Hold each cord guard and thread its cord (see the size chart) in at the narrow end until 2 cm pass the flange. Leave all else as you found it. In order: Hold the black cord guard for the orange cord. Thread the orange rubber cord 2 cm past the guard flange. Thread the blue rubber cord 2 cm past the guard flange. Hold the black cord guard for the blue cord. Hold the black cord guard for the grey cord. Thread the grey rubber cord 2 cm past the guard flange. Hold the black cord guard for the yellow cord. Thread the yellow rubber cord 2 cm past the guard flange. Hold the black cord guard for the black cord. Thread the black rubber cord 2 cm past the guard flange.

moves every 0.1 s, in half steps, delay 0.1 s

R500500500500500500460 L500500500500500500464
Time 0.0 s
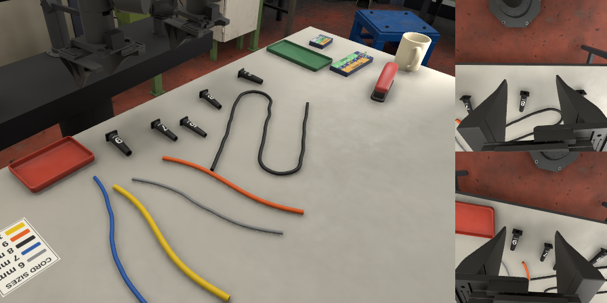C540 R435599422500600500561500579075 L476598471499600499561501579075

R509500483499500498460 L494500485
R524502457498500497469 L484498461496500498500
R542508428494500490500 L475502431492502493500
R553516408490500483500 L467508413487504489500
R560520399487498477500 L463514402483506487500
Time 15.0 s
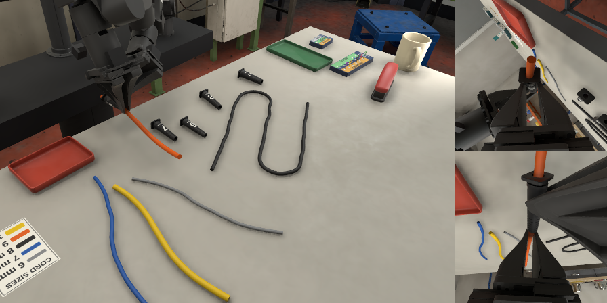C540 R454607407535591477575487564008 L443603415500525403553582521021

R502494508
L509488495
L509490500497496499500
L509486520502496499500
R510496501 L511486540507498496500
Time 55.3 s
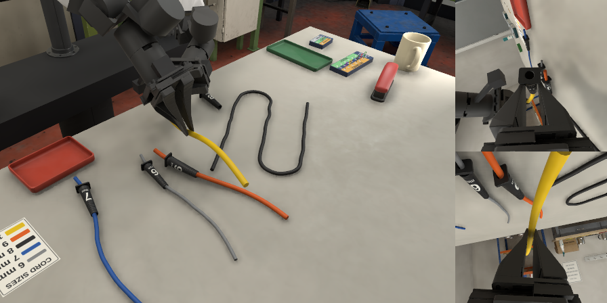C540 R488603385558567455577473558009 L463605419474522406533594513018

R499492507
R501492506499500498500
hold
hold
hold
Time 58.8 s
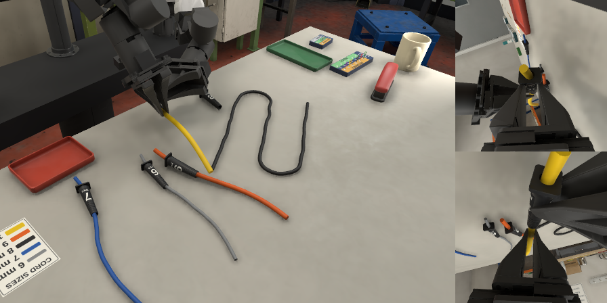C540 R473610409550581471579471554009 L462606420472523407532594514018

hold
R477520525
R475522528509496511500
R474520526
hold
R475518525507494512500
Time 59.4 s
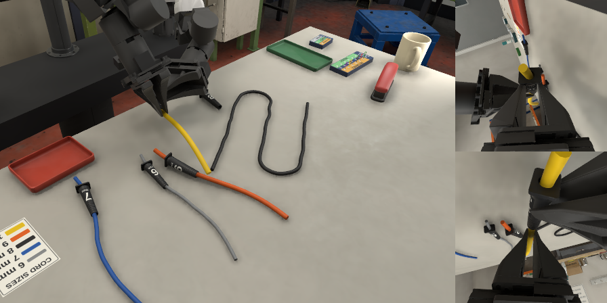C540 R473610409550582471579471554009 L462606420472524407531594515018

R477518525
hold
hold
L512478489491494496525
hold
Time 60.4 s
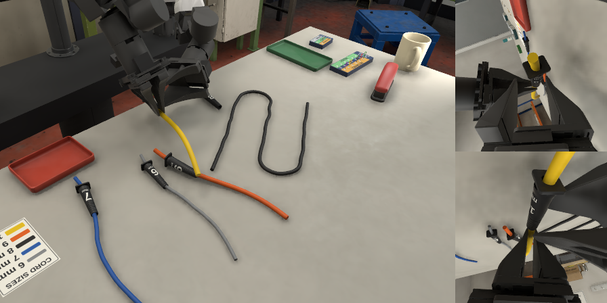C540 R471611411547584473579473554009 L463605420474522406532594513043

R505500504 L535488554504508482500
R518490492 L540498553508516474500
R521484465501498502500 L545504550512520468500
R514488435499498503500 L549506546512518465500
R506492405498498505500 L552504544511518466500
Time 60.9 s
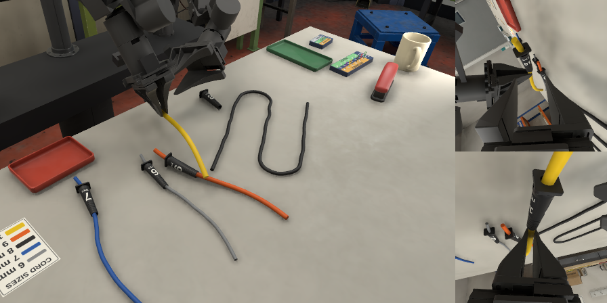C540 R472610407544586475580475555009 L473604432469533411551585514043

R502496391496498509500 L556502542511520466500
R502498386495498512500 L558500538511520466500
R502500386496498514500 L559500535509520467500
R501506384496498514500 L559502535509518467500
R500510383496500514500 L559508535511518466500
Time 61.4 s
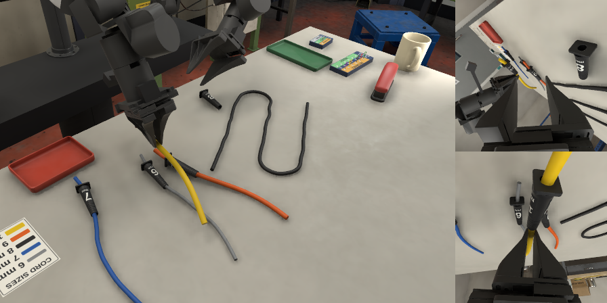C540 R473610381536589473581485557009 L487605442467550420575565510043

R498522384496500514500 L559512535512518468500
R497532394496498514500 L561512534512518468500
R496546417496498514500 L562512536513518467500
R496554445497498511500 L561512534513518467500
R495546466499500507500 L563512533512518468500
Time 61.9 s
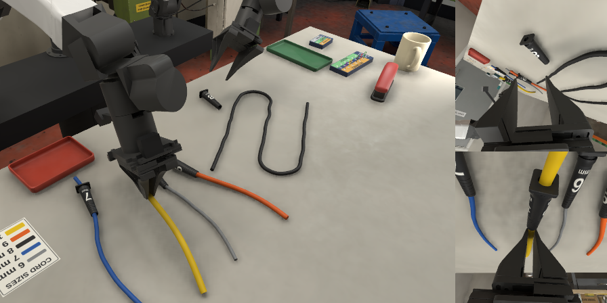C540 R472618356525592470581497558009 L501607451472567431591541502043

R499532487499500503520 L563512533512518468500
R503514494 L563512533512518468500
L563512531513518467500
L566512531513518467500
L563512531512518468500
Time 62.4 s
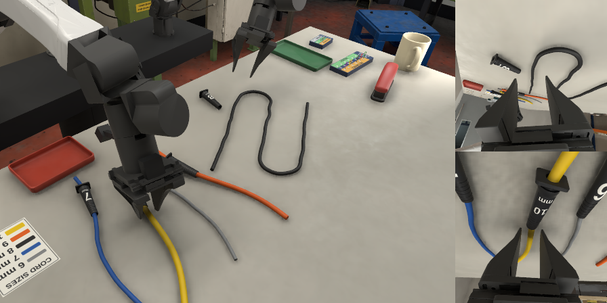C540 R472623354524592470581498558029 L516610459482580442598514489043

L553510528508516474500
L539508519507512480500
L522506510
hold
L505502502502500499500
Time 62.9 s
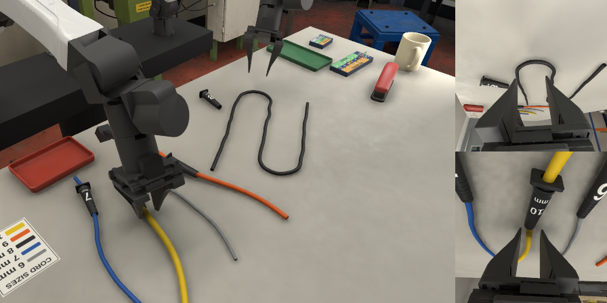C540 R472623354524592470581498558029 L526612464491585449598498479043

hold
hold
R506478510
R513456527
R520450555499500498500
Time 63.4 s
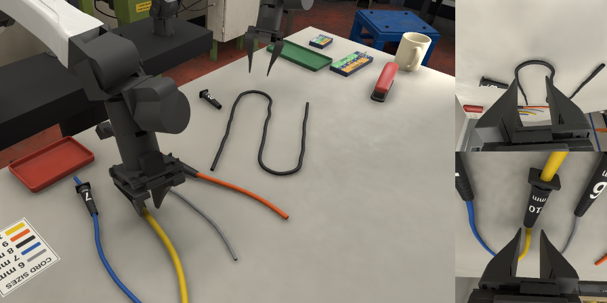C540 R473621355523593470581498558029 L526612464491585449598498479043

R525456585500498496509
R529464603499498494500
R529474608499500494500
R527484609499500494500
R525488608
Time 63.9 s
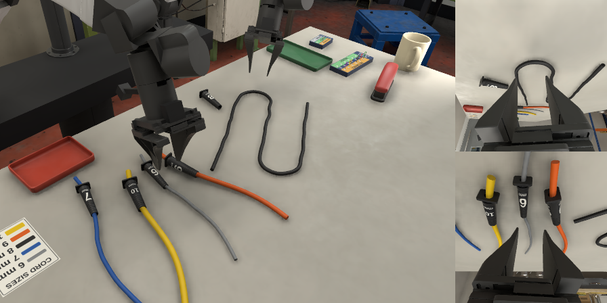C540 R480613381528591470580495559038 L526612464491585449598498479043

R522490607498500497500
R523492609498500497500
R523494609500500496500
R523494609499500494500
R523494609
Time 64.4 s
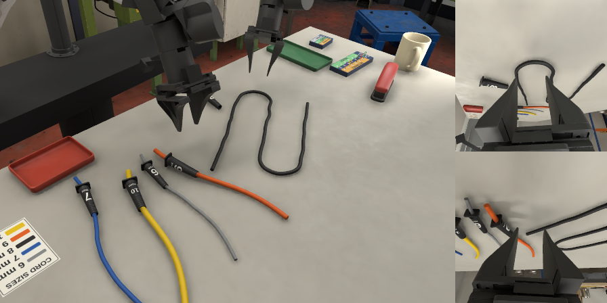C540 R486612405531590470580492559038 L526612464491585449598498479043

R521496610498500497500
R523500609500500496500
R523506613500498496500
R524512611498498497500
R524516606498500497500
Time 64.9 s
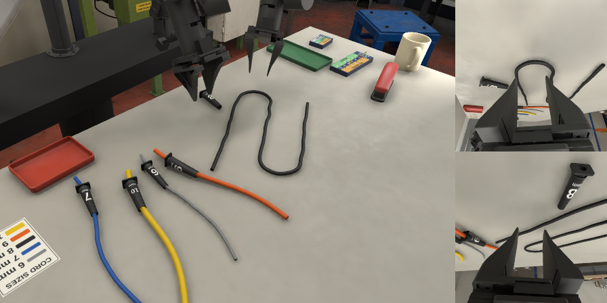C540 R492612433535589470579489560038 L526612464491585449598498479043

R519520586
R511522560499500498500
R506516535
R502508512
hold
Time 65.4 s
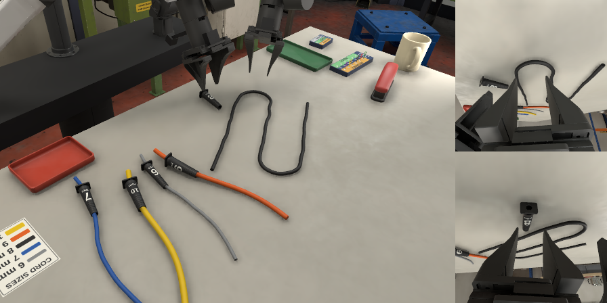C540 R495615449537588470579488561038 L526612464491585449598498479043

hold
R500522491504504502500
R497538486507506505500
R495546487
R497540490505504504500
R498532497
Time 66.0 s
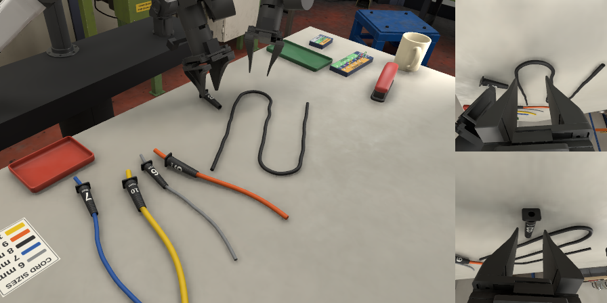C540 R495620447535589472580487558038 L526612464491585449598498479043

R499522498
hold
R499510498501500502462
hold
hold
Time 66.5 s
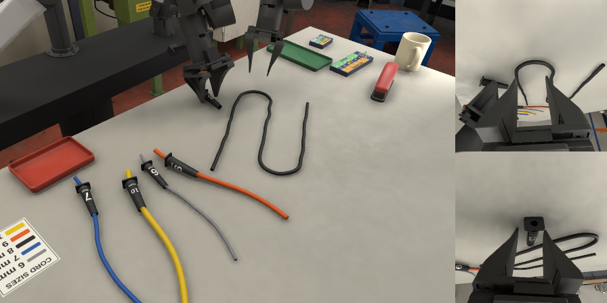C540 R495623446534590473581487558029 L526612464491585449598498479043

hold
hold
hold
R499488494498498501500 L490498474500500500484
R499468489495494498500 L479494450
R497460483487484498500 L482494457
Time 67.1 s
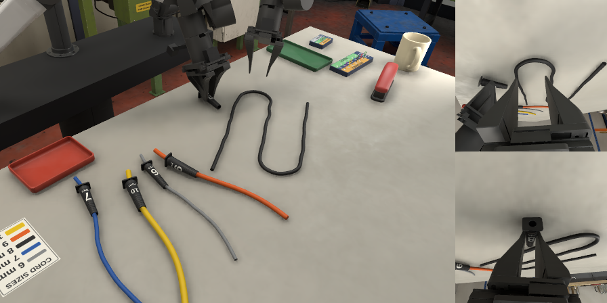C540 R494622446533590472580488559016 L525611461491585449598498480030

R497462479481476495500
R496466472477470492500
R493470472477470492500
R494476473478470494500
R493482472476470495500
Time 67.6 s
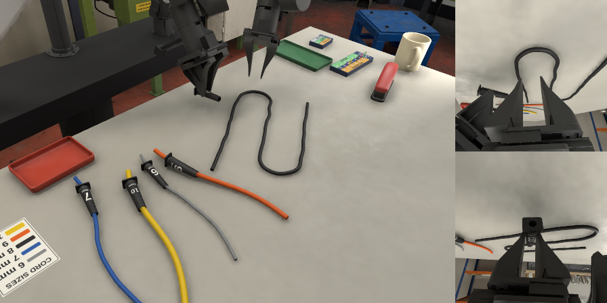C540 R493615440543584466565497576016 L523610457491585449598498479027

R492486474474468494500
R490486474474468494500 L499502494
R491486468476470495500 L483500459500500500500
R491486473476468495500 L467498422499502498500
R493488472475468493500 L455496397499504498500
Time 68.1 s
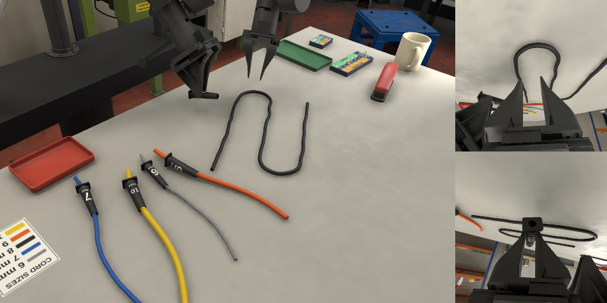C540 R491613434555575463543512590016 L521610452491585448598498479027

R492490470475470493500 L455498401500504500500
R491490468476470495500 L472500435
R491490468476470495500 L484502468
R491488468475470493500 L477502456500502500500
R490490471475470493500 L468502428
